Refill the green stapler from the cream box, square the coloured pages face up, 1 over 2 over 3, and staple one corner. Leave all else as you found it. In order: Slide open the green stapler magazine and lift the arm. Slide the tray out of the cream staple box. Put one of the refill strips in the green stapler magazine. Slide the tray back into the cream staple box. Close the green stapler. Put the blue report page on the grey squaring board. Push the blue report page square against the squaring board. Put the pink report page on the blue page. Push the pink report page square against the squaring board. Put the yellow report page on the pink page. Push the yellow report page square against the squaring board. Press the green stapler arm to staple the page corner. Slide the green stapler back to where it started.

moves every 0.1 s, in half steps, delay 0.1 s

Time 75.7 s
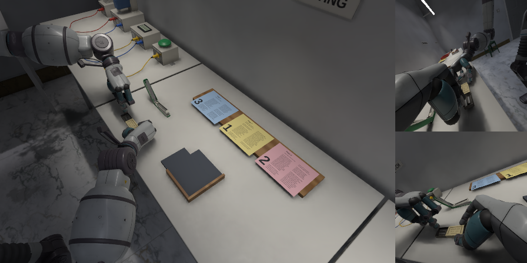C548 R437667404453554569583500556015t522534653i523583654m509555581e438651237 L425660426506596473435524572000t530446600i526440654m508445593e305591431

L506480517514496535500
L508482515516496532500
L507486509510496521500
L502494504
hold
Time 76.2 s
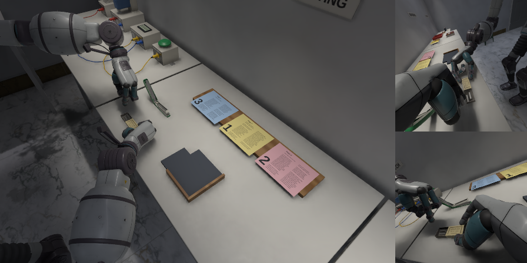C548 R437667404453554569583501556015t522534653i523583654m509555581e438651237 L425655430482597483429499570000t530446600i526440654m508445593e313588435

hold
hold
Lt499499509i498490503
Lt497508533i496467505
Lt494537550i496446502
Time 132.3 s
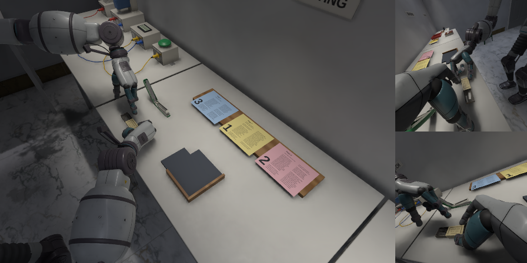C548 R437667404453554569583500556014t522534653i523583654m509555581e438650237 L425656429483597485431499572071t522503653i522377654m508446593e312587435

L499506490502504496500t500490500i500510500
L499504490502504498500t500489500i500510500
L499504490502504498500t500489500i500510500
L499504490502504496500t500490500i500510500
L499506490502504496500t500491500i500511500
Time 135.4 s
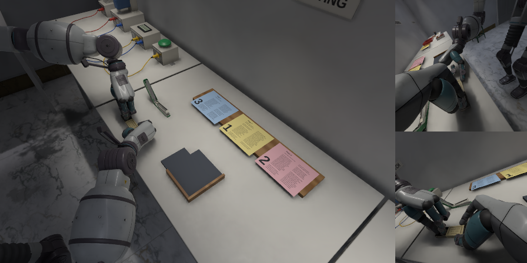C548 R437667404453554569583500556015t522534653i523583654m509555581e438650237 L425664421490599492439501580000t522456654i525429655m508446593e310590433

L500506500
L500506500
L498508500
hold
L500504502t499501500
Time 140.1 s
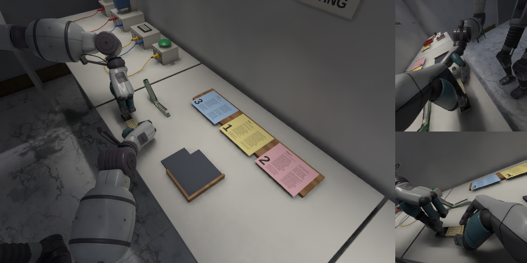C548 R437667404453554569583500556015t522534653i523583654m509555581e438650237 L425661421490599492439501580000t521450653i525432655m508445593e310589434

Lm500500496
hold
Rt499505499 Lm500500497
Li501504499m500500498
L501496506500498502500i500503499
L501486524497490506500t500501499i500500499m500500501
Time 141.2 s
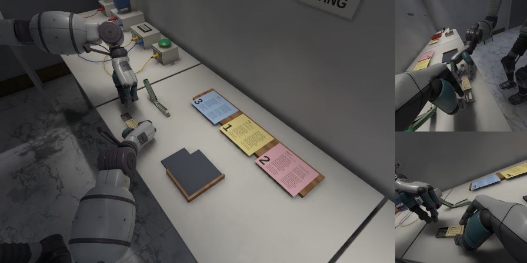C548 R437667404453554569583501556015t521534653i523583654m509555581e438650237 L425655431482597484429499571001t521458653i524426655m508445593e313587435

L500500498500500500500
hold
L500500500
hold
L499502494502502498500t500497500i500503500
L498508480503510494500t501495499i501505499m500500499
L494514468505516491500t500499500i500501500m500501500
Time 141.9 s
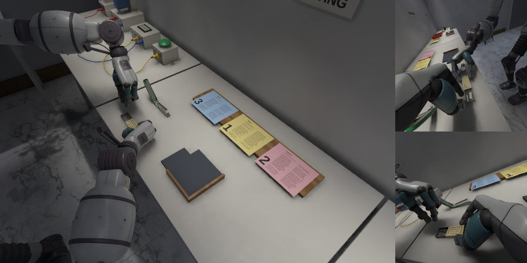C548 R437667404453554569583501556015t521534653i523583654m509555581e438650237 L425656430483597485430499572000t521457653i524427655m508445593e312588435

L494516464507518489500t500499500i500500501
L496516468507518489500i500499500m500500501
L499516474505514491500
L500516480503508494500
L501516488502504498500
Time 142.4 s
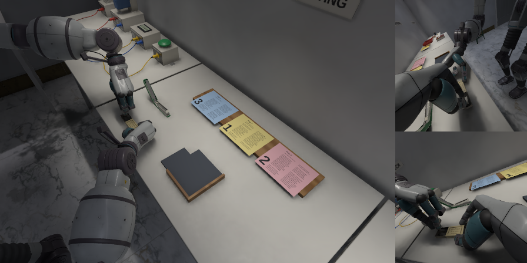C548 R437667404453554569583501556015t521534653i523583654m509555581e438650237 L424660422490599492441500581000t521455653i524429655m508446593e310589434

Rt501504500 L501514492
L504512496
L502508498
L500506500
L500506500
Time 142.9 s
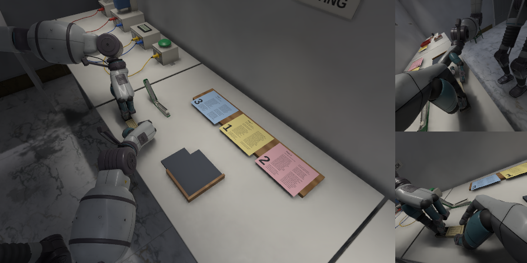C548 R437667404453554569583501556015t522534653i523582654m509555581e438650237 L425663420490599493442500582000t521455653i524429655m508446593e311591433

L500506500
hold
L500502500
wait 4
L500504500
L500506500
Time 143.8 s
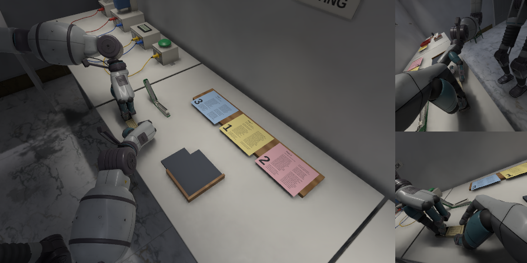C548 R437667404453554569583500556015t522534653i523583654m509555581e438650237 L425664420490599492442500582000t521455653i524429655m508446593e311591433

L500506500
L500506500
L500508500
hold
L500504500i500499501
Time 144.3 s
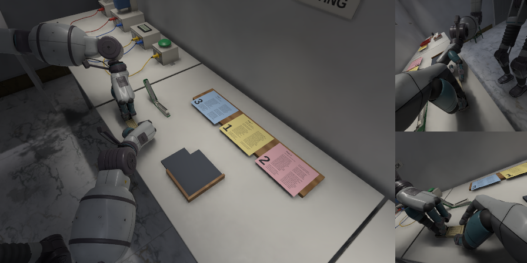C548 R437667404453554569583500556015t522534653i523583654m509555581e438650237 L425666421490599492442500582000t521455653i524429654m508446593e311592433

L500500500
Lt500501500
hold
Li499499500
hold
hold
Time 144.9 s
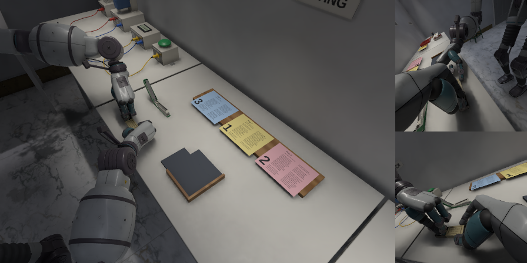C548 R437667404453554569583501556015t522534653i523583654m509555581e438650237 L425666421490599492442500582000t521455653i524429655m508446593e311592433

L500502500
L500504500i499498501
hold
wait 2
Lt500499500i500502500
Lt500496501i501506500
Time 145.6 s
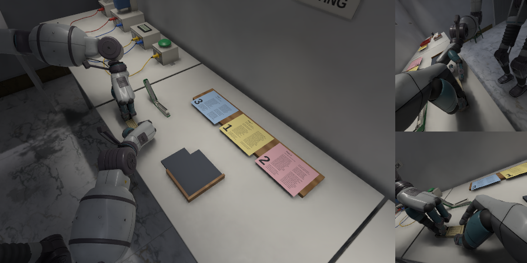C548 R437667404453554569583500556015t522534653i523583654m509555581e438650237 L425666421490599492442500582000t521455653i524430655m508446593e311592433

hold
Lt500495500
Lt500496499i501505499m500500499
Lt500494498i501508498m500500496
hold
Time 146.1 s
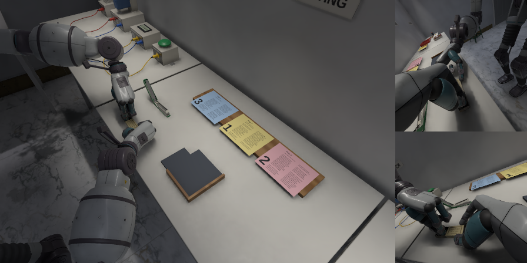C548 R437667404453554569583501556015t522534653i523582654m509555581e438650237 L425666421490599492442500582000t521452654i525434656m508446592e311592433

Lm500500496
Rt500505499 Lm500500496
hold
Lm500500496
hold
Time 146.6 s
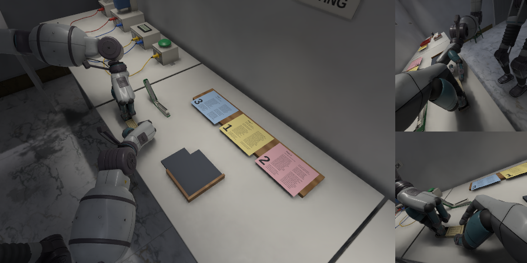C548 R437667404453554569583500556015t522534653i523583654m509555581e438650237 L425666421490599492442500582000t521452654i525434655m508445586e311592433

hold
hold
L500500500
Lt500495498
L500500500i501506498
L498498500m500500501
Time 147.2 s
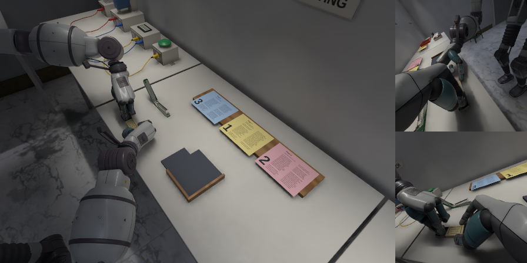C548 R437667404453554569583501556015t522534653i523582654m509555581e438650237 L425666420490599493442500582000t521452654i525434655m508445584e311592433

L498494500
L500488500
L500484500
L500482500
L500484500
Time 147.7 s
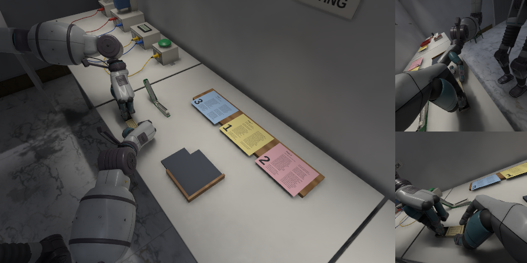C548 R437667404453554569583500556015t522534653i523583654m509555581e438650237 L425663420490599493442500582000t521453654i525434655m508445585e311591433

L500490500
L500496500
hold
hold
L494496517
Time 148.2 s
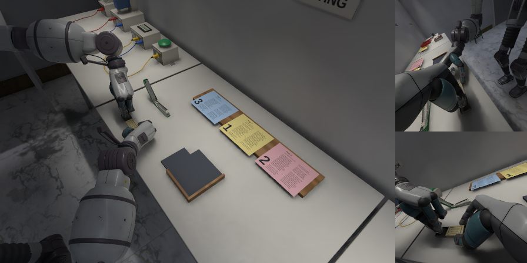C548 R437667404453554569583500556015t522534653i523583654m509555581e438650237 L425661420490599492442500582000t521453654i525434655m508445585e310590433

L485492532
L481492546500494500500
L482500550500488500500
L482504554500486500500
L482506556500486500500
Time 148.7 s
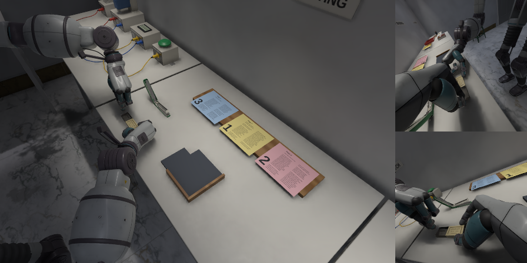C548 R437667404453554569583501556015t522534653i523583654m509555581e438650237 L420660431491599492437501578000t521453654i525434655m508445585e307587434

L484504556500484500500
L485506550500486500500
L491510531500492500500
L495516513
L500518500e502500502
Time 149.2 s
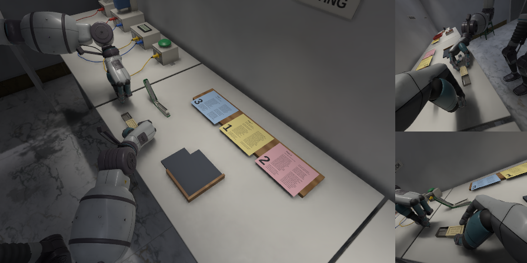C548 R437667404453554569583500556015t522534653i523583654m509555581e438650237 L417662442492599490430501571000t521453654i525434655m508445585e304586433

L500516498
R500500500 L500510500502500500500
hold
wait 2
Rt499503499i500498500 L500502500
Rm500500502 L500504500
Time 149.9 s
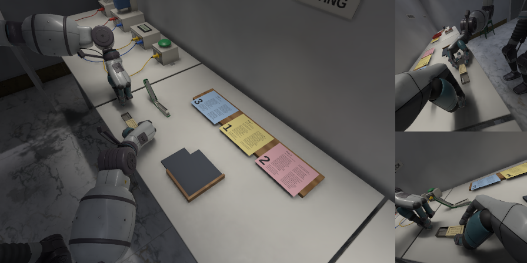C548 R437667404453554569583500556015t522534653i523583654m509555581e438650237 L417665442492599491430500571000t521453654i525434655m508445585e305586434

Rm500500503 L500506500
L500506500
L500506500
L500506500
L500506500
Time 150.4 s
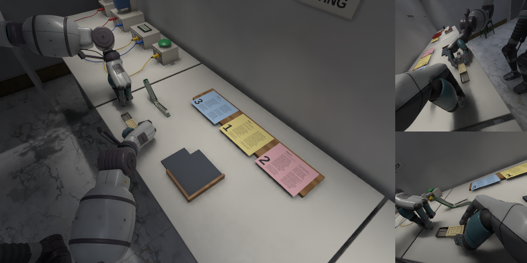C548 R437667404453554569583500556015t522534653i523583655m509555584e438650237 L417666442492599491430500571000t521453653i525434655m508445585e305587433

L500500500
hold
hold
Rm500499501
hold
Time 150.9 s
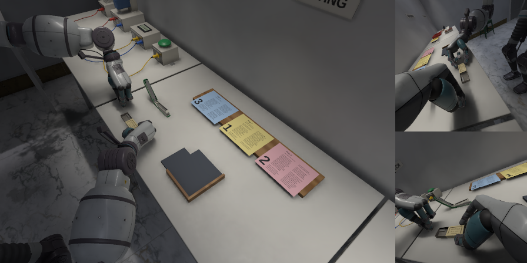C548 R437667404453554569583500556015t522534653i523583655m509555584e438650237 L417666442492599491430500571000t521453653i525434655m508445585e305587433

hold
Lm500500501
Lt501498499i501502499m500500503
L502500500t501502500i500496500m500500506
R500500500 Lt501505500i499491500m500500507
Lt500505500
Li499495500
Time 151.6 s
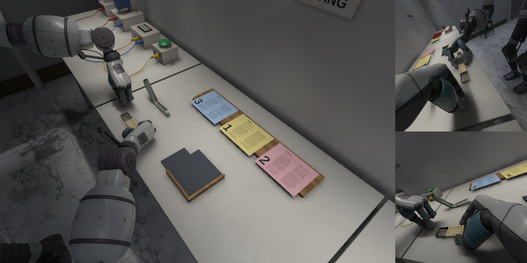C548 R437667404453554569583500556014t521534653i523583655m509554585e438650237 L418666441491599491430500571000t522456653i525428655m508446592e305587433

hold
hold
hold
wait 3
L500490500
L498482500500498500500
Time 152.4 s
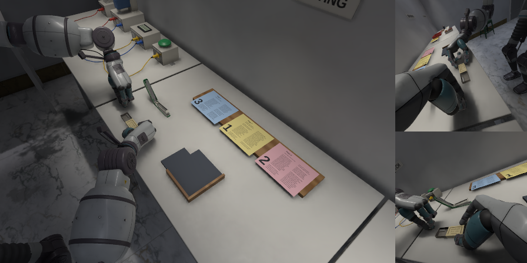C548 R437667404453554569583500556014t521534653i523583655m509554585e438651236 L418666441491599491430500571002t521458653i524426655m508446593e305587434

L498480500498492500500
L496488500496484500500
L494494503494474499500
L492498503494466499500
L492498503494464499500
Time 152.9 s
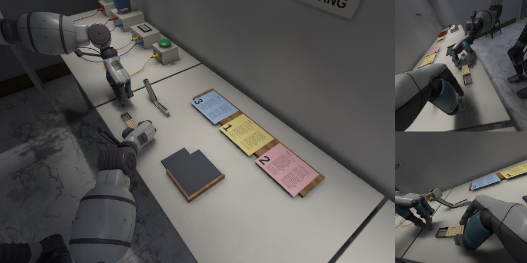C548 R437667404453554569583501556014t521534653i523583655m509554585e438650237 L417662442493599487421502561002t521458653i524426655m508446593e299584433

L490498503494464499500
Rt501502500 L492500503494462497500
L492500503494462497500
L490500501494462499500
L490498501494464499500
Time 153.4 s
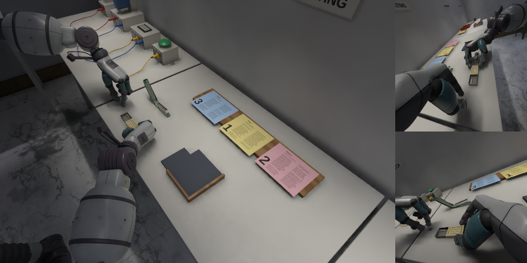C548 R437667404453554569583501556015t522533653i523583655m509554585e438650236 L415662442500598480405506530002t521458653i524426655m508446593e289578431

L490498503494464497500
L492500501494464497500e470464497
L490500501494462499500
L492500501494462499500
L492500501494462499500
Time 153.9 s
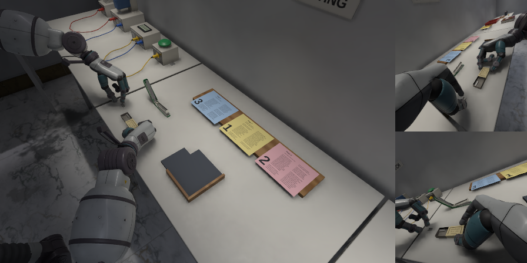C548 R437667404453554569583500556015t522533653i523583655m509554585e438650237 L413661442509597476400508497002t521458653i524426655m508446593e281569430

L490502501494464499500
L490498501494464499500
L490500501494464499500
L490500501494462499500
L492500501494462499500e481494490
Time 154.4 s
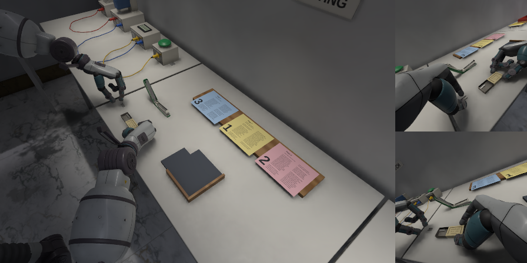C548 R437667404453554569583500556015t522533653i523583655m509554585e438650236 L411661443518595475407508464002t521458653i524426655m508446593e276562430

L492498501494462499500e478502486
L490500501494464499500
L496496502498478498500
L500500500500492498500
L502502502500498500500
